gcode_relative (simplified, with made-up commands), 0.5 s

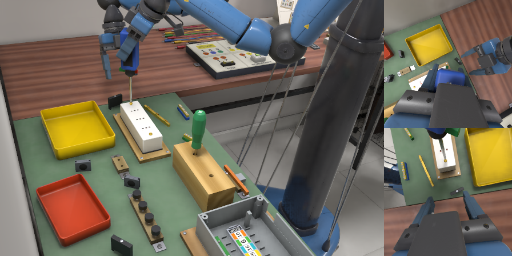R 556 -192 107, -6 42 -91, 99 13 -1, 72. L 560 -87 229, 45 -22 -87, -45 -89 0, 46. Base. Camera 738 907 684, -30 -76 -57, -95 31 8

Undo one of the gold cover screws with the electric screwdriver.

T1 G91 G1 X-7.7 Y87.7 Z-2.6
T2 G91 G1 X-11.2 Y80.3 Z15.2 A0.0 B0.0 C0.0 S36.3
